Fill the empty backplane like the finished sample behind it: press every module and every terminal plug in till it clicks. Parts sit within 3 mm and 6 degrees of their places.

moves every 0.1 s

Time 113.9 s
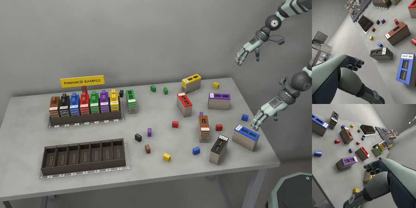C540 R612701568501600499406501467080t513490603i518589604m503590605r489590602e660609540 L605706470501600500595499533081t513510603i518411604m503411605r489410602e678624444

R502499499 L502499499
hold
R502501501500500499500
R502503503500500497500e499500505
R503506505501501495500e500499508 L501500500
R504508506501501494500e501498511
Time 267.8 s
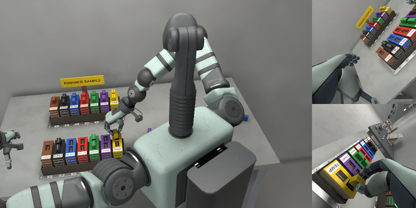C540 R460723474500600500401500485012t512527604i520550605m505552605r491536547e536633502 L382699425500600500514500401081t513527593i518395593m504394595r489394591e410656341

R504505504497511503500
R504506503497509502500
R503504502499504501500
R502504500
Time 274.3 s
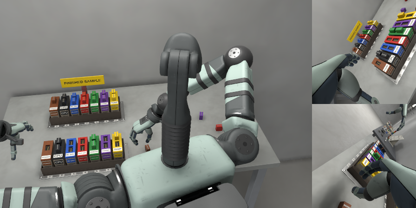C540 R490727463499600498403498476029t512518604i519560605m505560605r492534555e569637471 L387699435500600500488500401081t513527593i518395593m504394595r489394591e392656346

R545529500501457499500
R544528500502458499500e504512505
R542527500502459500500
R535523500501465500500
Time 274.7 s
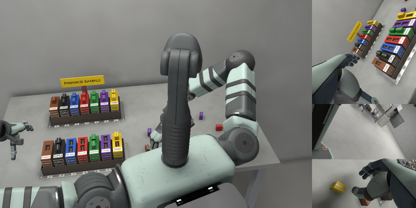C540 R507738463499600500433499426029t512518604i519560605m505560605r492534555e572642473 L386699435500600500488500401081t513527593i518395593m504394595r489394591e392656346

R527517500501474499500
R515508500500486499500
R506502499
hold
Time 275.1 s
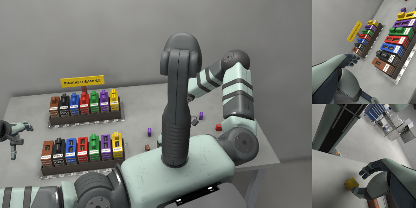C540 R512742463500600499447500415029t512518604i519560605m505560605r492534555e569642473 L386699435500600500488500401081t513527593i518395593m504394595r489394591e392656346

R501500499
hold
hold
R500500500
R500500500
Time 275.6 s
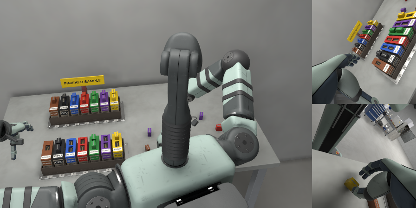C540 R512742463500600500447500416029t512518604i519560605m505560605r492534555e568642473 L386699435500600500488500401081t513527593i518395593m504394595r489394591e392656346

hold
hold
R500508500501500501500t500501500i501499500m500498500
R500515500t500504500i501496500m500495500
R500517500i500496500m500494500
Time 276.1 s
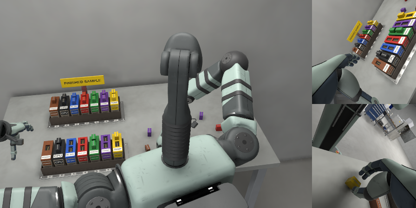C540 R511745463500600500446500416027t513519604i520559605m505558606r492534555e567644474 L386699435500600500488500401081t513527593i518395593m504394595r489394591e392656346

R501513500t500504500i500495500m500494500
R501507499t500504500i500495500m500494500
Ri500495500m500494500
Rt500503500i500495500m500494499
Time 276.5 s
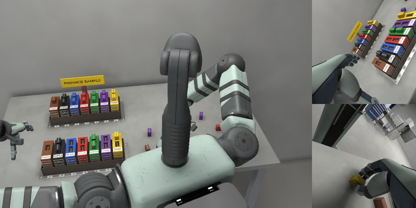C540 R511749464500600500446500416015t513524604i520553605m505551606r492534555e566646475 L386699435500600500488500401081t513527593i518395593m504394595r489394591e392656346

Rt500501500i500495500
Rt500499500i500495500m500500499
Rt500502500i500499500m500499500
R501498500t501507498i499499499m500497499
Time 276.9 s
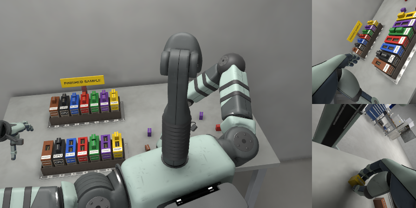C540 R511748463500600500446500416014t512522605i520549606m505550605r492534555e566646475 L386699435500600500488500401081t513527593i518395593m504394595r489394591e392656346

R497488500500502500500t501512497i499497498m500494498r500500498
R490476500500506500500t501513496i499495498
R476466500500513500500t501511497m499494497r500500497
R463461500500519500500t501511497
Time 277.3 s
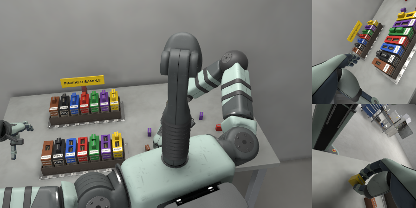C540 R506740464500600500439500421012t513525604i520550605m505549605r492534553e567642474 L386699435500600500488500401081t513527593i518395593m504394595r489394591e392656346

R453462501500523501500r500500498e495492497
R448467501500525501500r500500498e488496499
R446471501499527501500
R446473501500528500500r500500498
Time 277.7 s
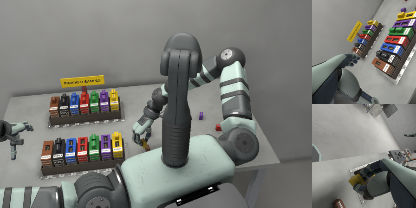C540 R485726464500600500415500447011t513525604i520550605m505549605r492534551e563639472 L386699435500600500488500401081t513527593i518395593m504394595r489394591e392656346

R446478501500528501500
R448485501500526501500t500511497r500501498
R462499500499520501500
R478509500500512501500
